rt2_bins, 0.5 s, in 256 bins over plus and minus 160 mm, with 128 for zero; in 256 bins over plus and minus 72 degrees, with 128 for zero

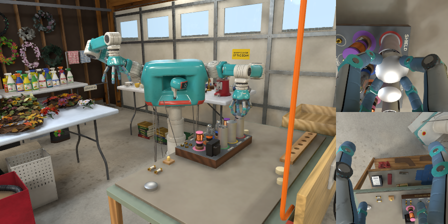R 438 -308 364, 0 0 -100, 0 100 0, 126, tips 0 -73 123, 72 0 123, 0 72 123, -72 0 123. L 531 341 184, 0 -1 -100, -9 100 -1, 40, tips 0 24 121, 27 0 122, 0 -29 122, -28 0 122. Base. Camera 1766 21 546, -96 -4 -27, -3 100 -4

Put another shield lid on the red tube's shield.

0 128 128 128 128 128 128 0 128 128 128 128 128 128 128 128 128 128 128 128 123 127 126 136 120 128 205 128 128 128 128 128 128 128 128 128 128 128 128 128 128 128
